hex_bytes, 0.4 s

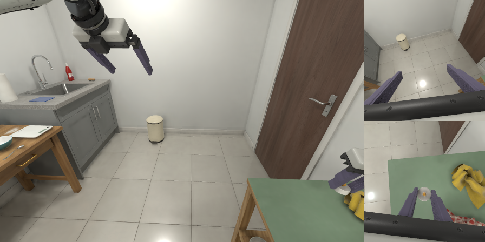R 500 396 314, 10 94 33, 95 0 -30, 36. L -175 82 527, 14 71 69, 98 0 -20, 128. Base. Head 3 28. Camera 1384, 0 47 88, 100 0 0

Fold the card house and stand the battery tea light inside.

800800800800800800C828008008008008008000008AC8007E9800800
